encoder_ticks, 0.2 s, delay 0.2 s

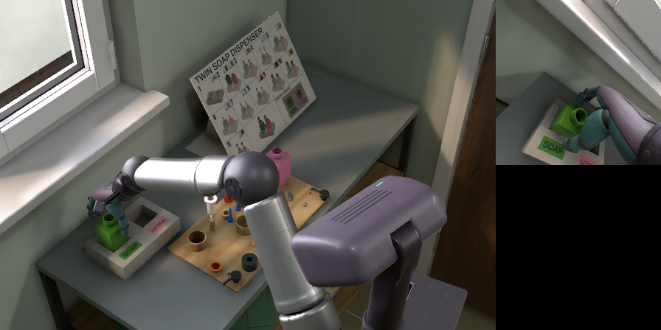R joints 30 42 15 78 -7 25 -6, 680 -188 111, 0 1 -100, 98 -17 0, 82, tips 16 -2 124, 24 96 126, 6 95 126, -10 42 60, -22 40 53. Torso joints 607. Base. Camera -155 716 1354, 34 -66 -67, -89 -45 -1
2387,2522,2222,2934,1972,2333,1977,82,16,-2,124,24,96,126,6,95,126,-10,42,60,-22,40,53,607,0,0,2048

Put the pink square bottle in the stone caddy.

2461,2468,2263,2914,2002,2418,1914,81,15,-1,125,24,95,125,6,94,125,-10,40,65,-21,39,56,606,0,0,2048
